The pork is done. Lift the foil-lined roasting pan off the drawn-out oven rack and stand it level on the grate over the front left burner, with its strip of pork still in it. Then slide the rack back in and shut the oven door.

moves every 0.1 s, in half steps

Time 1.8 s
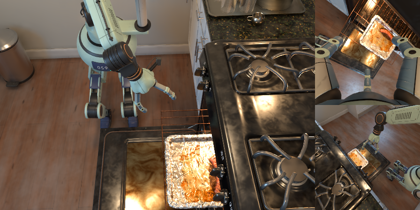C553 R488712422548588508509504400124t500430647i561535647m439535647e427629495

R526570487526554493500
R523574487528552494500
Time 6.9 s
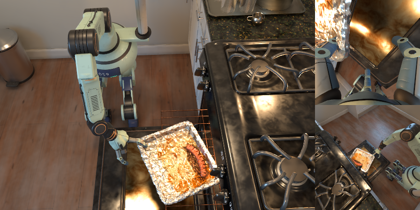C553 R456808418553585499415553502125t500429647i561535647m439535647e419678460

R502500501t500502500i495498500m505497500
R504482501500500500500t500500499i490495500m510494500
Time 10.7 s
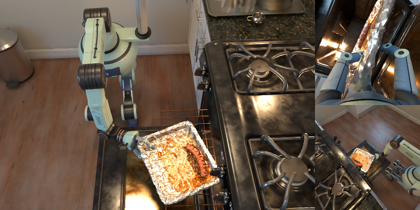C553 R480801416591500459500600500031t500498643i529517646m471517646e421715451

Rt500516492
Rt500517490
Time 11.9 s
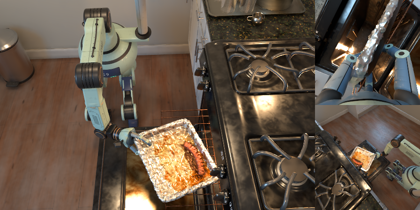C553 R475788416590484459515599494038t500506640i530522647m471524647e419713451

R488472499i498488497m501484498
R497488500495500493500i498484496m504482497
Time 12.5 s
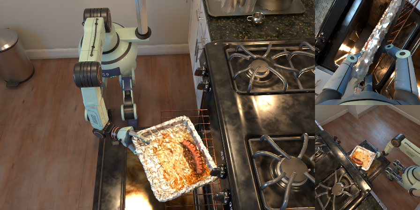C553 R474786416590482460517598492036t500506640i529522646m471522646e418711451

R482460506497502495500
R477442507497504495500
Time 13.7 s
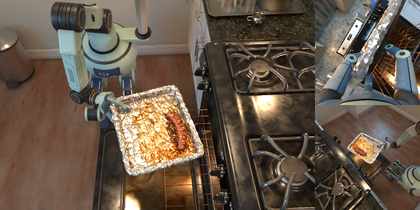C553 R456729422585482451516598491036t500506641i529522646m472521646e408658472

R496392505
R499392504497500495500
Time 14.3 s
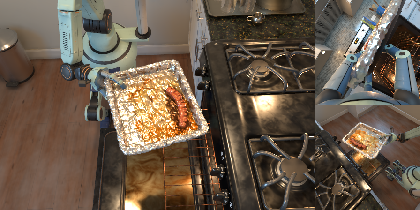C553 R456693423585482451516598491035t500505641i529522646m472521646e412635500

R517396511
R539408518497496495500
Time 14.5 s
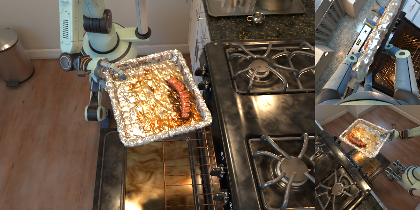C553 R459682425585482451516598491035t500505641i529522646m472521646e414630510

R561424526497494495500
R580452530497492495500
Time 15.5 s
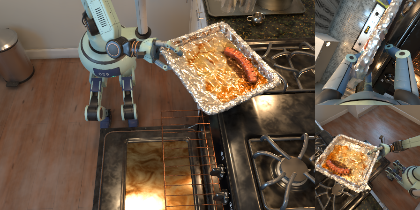C553 R510676444593481468518598495035t500505641i529522646m472521646e417627518

R601508539495488496500
R601508539497488498500
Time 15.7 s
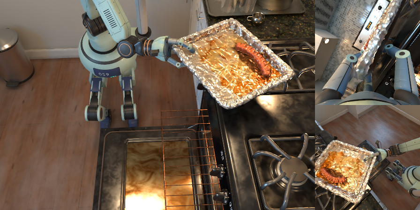C553 R521676449594481472518598495035t500505641i529522646m472520646e420629515

R598506537498490496500
R597508536497490495500
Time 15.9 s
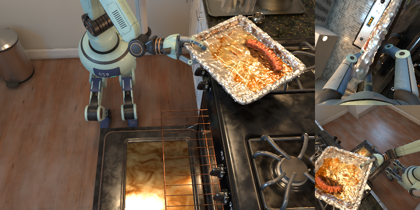C553 R532677453595481475518598496034t500505641i529522646m472520646e424630512

R594508536497488495500
R582512532498490496500
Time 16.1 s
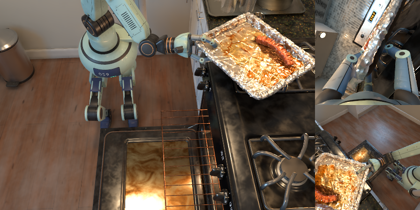C553 R542678456596481479519598496034t500505641i529522646m472520646e429632509

R571516526498492499500
R550528517499494502500
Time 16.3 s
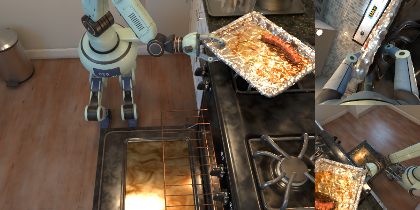C553 R549680459597483482517598497034t500505641i529522646m472520646e433634507

R528538507499498502500
R514542501500500503500
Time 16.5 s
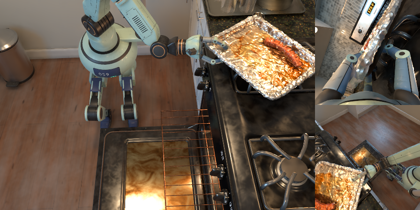C553 R552685459597485482514599498034t500505641i529522646m472520646e436635505

R510538500500500503500
R504524501500500503500
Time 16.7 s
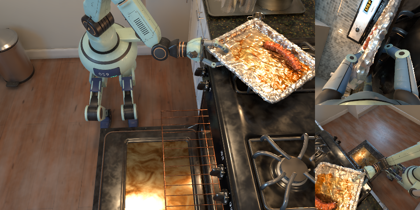C553 R553689459598488482512599498033t500504641i529520646m473519646e438636504

R500514500499500504500
R500510500499498507500
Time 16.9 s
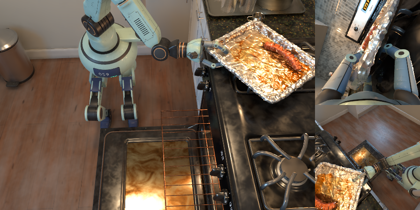C553 R553690459598490482510600498031t500504642i528519646m473518645e438636504

R500508500501500508500
R500506500502500507500
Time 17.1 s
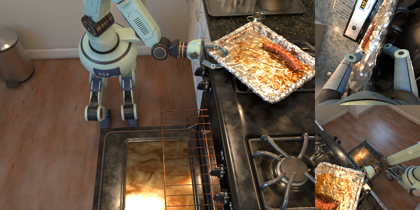C553 R553691459598493482507600499030t500503642i528518646m473518645e438636504

R499506502501500508500
R500508500501500508500
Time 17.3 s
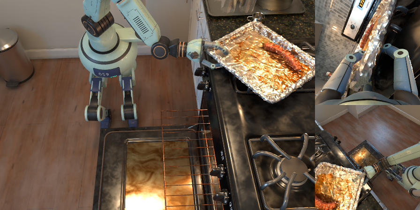C553 R553691459598496482504600499026t500501643i527516646m474516645e437635505

R500506500502500507500
R500506500
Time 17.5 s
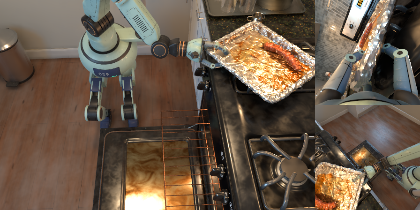C553 R553692459598498482502600500025t500501643i527515646m475515645e436635505

R500506500500500503500
hold
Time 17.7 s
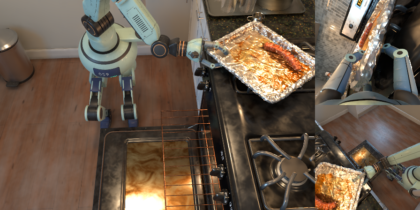C553 R552692459598499482501600500025t500501644i527515646m475515645e436635505

hold
Rt500499501i502501500m494503500
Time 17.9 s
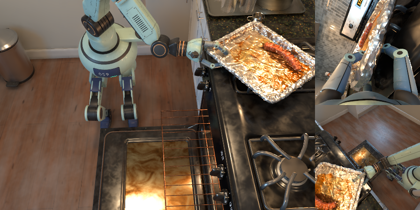C553 R552692459598499482501600500025t500501644i527515646m475515645e436635505

Rt500474510i504502500m490506500
Rt500478508i505503500m490505499
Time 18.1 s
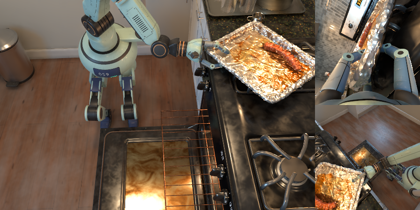C553 R553692459598499482501600500038t500488650i529516646m469518645e436635505

Rt500481505i504502500m494504500
R500502500500500503500t500490498i500500501m501499501
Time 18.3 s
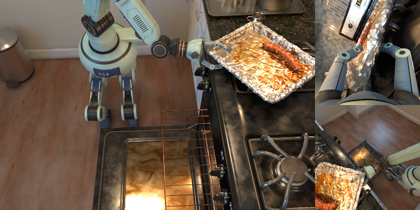C553 R553692459598499482501600500050t500477652i531518646m466519644e436635505

Rt500490498m506497502
Rt500487499i498499500m507497503
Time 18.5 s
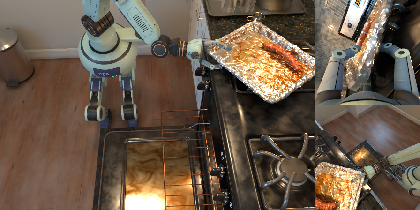C553 R553693459598500482500600500051t500471650i530517647m469518646e436635505

Rt500484500m507497502
Rt500485499i499500500m502499501
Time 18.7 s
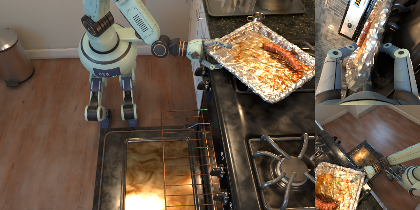C553 R553693459598500482500600500054t500461650i530517646m473516647e436635505

Rt500487497m499500499
Rt500488496
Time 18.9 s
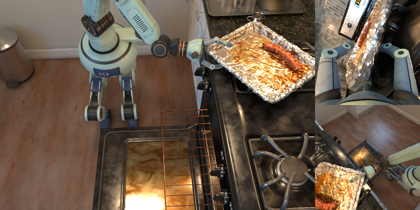C553 R553693459598500482500600500060t500453648i529517647m472516647e436635505

hold
R497500500t500509499i505503500m494504500
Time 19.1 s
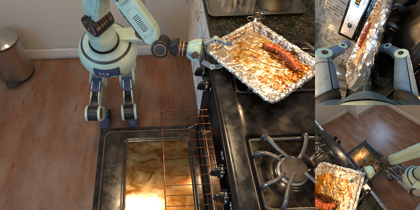C553 R553693459598500482500600500064t500448646i529517647m471517646e436635505

R478498505
R454496510i505503500
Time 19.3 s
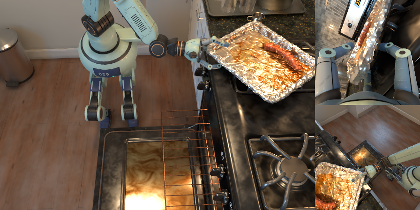C553 R549692460598500482500600500063t500458647i533519647m467519647e435634506

R432496512
R419498512
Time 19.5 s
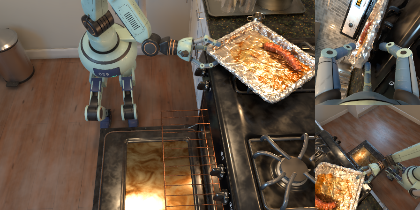C553 R541692461598500482500600500064t500460647i535520647m466520647e430632508

R406498515
R399502515
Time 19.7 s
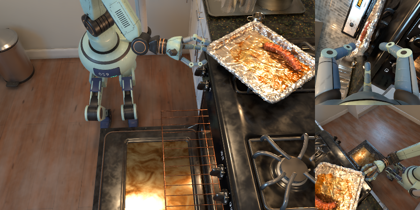C553 R530692463598500482500600500064t500460647i535520647m466520647e425630512

R402522501501498508500
R410546485502496517500
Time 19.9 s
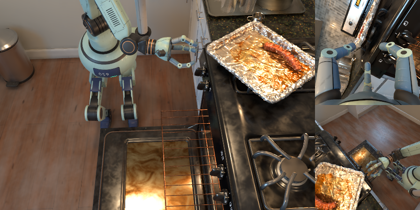C553 R520695463598504483496600500064t500460647i535520647m466520647e420628516

R428566469503496522500
R441578458503496525500
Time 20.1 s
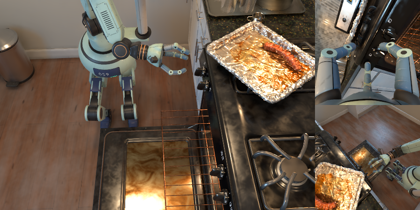C553 R513703459598513484487599501064t500460647i535520647m466520647e419628515

R448584453503496528500
R450584453503496528500
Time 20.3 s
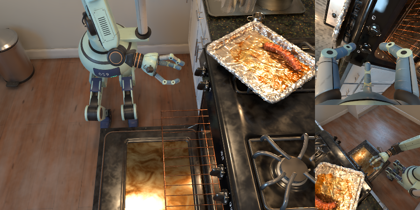C553 R507713454596523486477597502064t500460647i535520647m466520647e420630511

R450584453503496528500
R450584453503496528500
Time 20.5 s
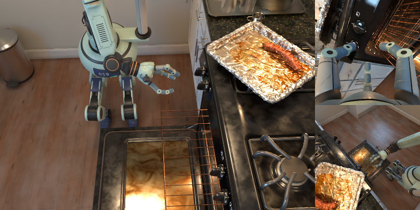C553 R501722449594533488467594502064t500460647i535520647m466520647e421632506

R450584453502496527500
R450584453502496527500
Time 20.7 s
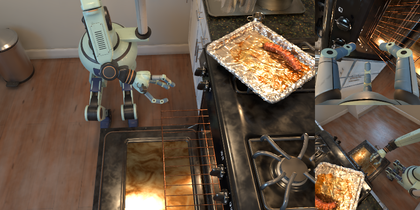C553 R496732444590542490458591502064t500460647i535520647m466520647e422635500

R450582453503496528500
R451582456502496530500
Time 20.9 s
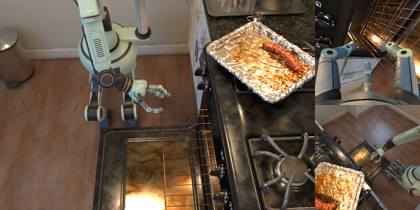C553 R490741439586551493449586503064t500460647i535520647m466520647e422639494

R451584456500498528500
R452584454502498527500
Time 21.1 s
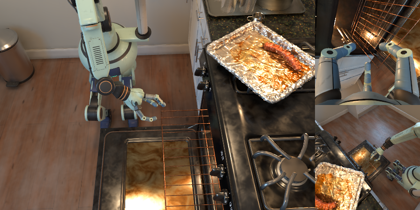C553 R485751434580560494440580502064t500460647i535520647m466520647e422642489

R454584456502496527500
R455588457502496527500
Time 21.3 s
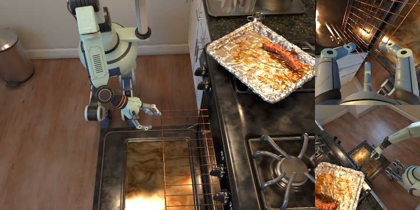C553 R479761429574567496433574502064t500460647i535520647m466520647e422647483

R461590462501498524500
R468594467501498521500
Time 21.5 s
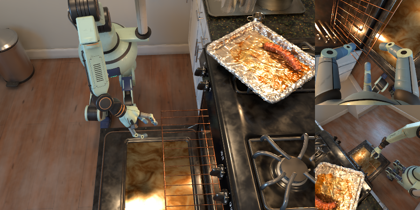C553 R475771425568573497427568502064t500460647i535520647m466520647e423653477

R477598474502498517500
R485604480502498514500
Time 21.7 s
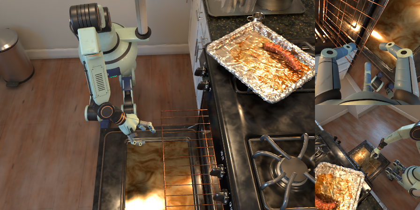C553 R473783422564577499423564502064t500460647i535520647m466520647e424660471

R496606486
R505602497499500504500
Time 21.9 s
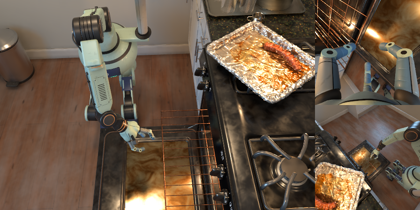C553 R472795421562578500422562502064t500460647i535520647m466520647e425668465

R510594500
R512582501
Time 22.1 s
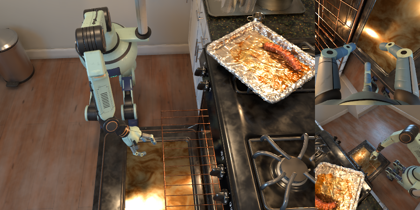C553 R474805421561579500421561502064t500460647i535520647m466520647e426676461

R516562502
R522546502
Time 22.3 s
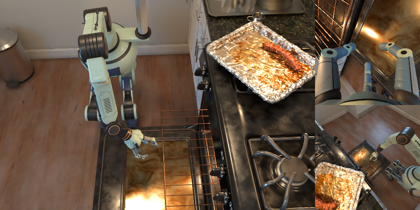C553 R476811422561579500421561502064t500460647i535520647m466520647e428682459

R514524501
hold
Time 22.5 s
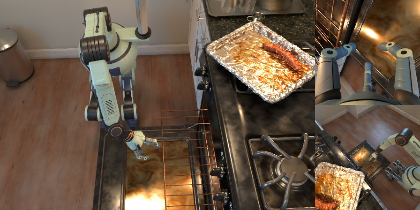C553 R477813422561579499421561502064t500460647i535520647m466520647e429685458

hold
hold
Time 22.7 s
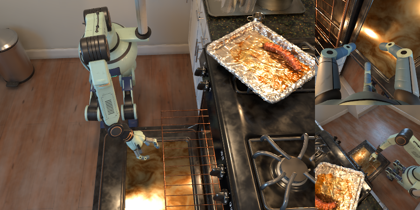C553 R477813422561579499421561502064t500460647i535520647m466520647e429685458

R518500499
R538500500
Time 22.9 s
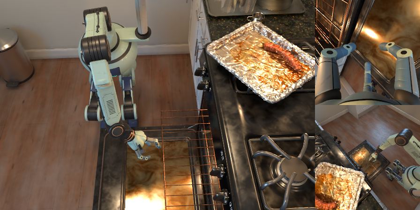C553 R480813422561579499421561502064t500460647i535520647m466520647e430685458

R553500501
R558500500
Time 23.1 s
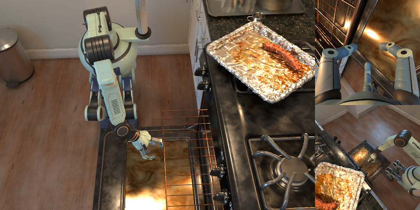C553 R485813422561579499421561502061t500465646i535520647m466520647e433685458

R574500503t500496501
R587500503t500494501
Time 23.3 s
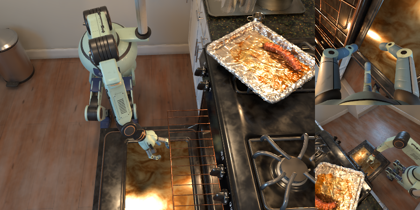C553 R493813422562579499421562502061t500465646i535520647m466520647e437686459

R600500503t500493501
R607500503t500492501
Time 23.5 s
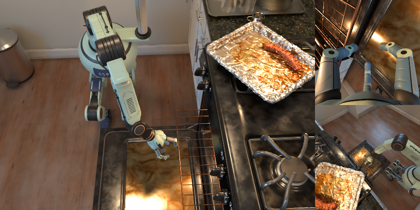C553 R504813422562579499421562502061t500465646i535520647m466520647e443688460

R608500502t500491501
R607500503t500490501
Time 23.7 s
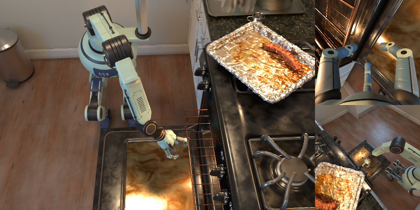C553 R515813423562579500421562502062t500463646i535520647m466520647e449690462

R606500502497502500500
R606500502t500490501
